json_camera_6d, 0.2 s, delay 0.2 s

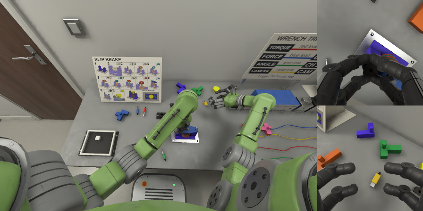R 333 -47 794, -53 -14 84, 73 -57 37, 39, tips 19 -28 130, 18 27 130, -18 28 130, -18 -27 131. L 109 122 706, 0 55 84, 86 -43 28, 0, tips 19 5 145, 18 -6 145, -18 -4 145, -18 6 145. Base. Head 2 57. Camera 759, 0 -55 -84
{"right": {"position": [0.333, -0.047, 0.794], "rotation": [-0.422, -0.812, -0.404, 0.735, -0.567, 0.372], "gripper": 0.039, "thumb": [0.019, -0.028, 0.130], "index": [0.018, 0.027, 0.130], "middle": [-0.018, 0.028, 0.130], "ring": [-0.018, -0.027, 0.131]}, "left": {"position": [0.109, 0.122, 0.706], "rotation": [-0.515, -0.716, 0.472, 0.857, -0.430, 0.283], "gripper": 0.000, "thumb": [0.019, 0.005, 0.145], "index": [0.018, -0.006, 0.145], "middle": [-0.018, -0.004, 0.145], "ring": [-0.018, 0.006, 0.145]}, "base": [0.000, 0.000, 0.000], "head": [0.035, 0.991]}

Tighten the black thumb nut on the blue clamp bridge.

{"right": {"position": [0.333, -0.047, 0.794], "rotation": [-0.422, -0.812, -0.404, 0.735, -0.567, 0.372], "gripper": 0.040, "thumb": [0.019, -0.028, 0.130], "index": [0.018, 0.027, 0.130], "middle": [-0.018, 0.028, 0.130], "ring": [-0.018, -0.027, 0.131]}, "left": {"position": [0.109, 0.122, 0.705], "rotation": [-0.760, -0.541, 0.359, 0.650, -0.636, 0.416], "gripper": 0.020, "thumb": [0.019, 0.017, 0.147], "index": [0.018, -0.018, 0.147], "middle": [-0.018, -0.019, 0.147], "ring": [-0.018, 0.017, 0.147]}, "base": [0.000, 0.000, 0.000], "head": [0.034, 0.991]}
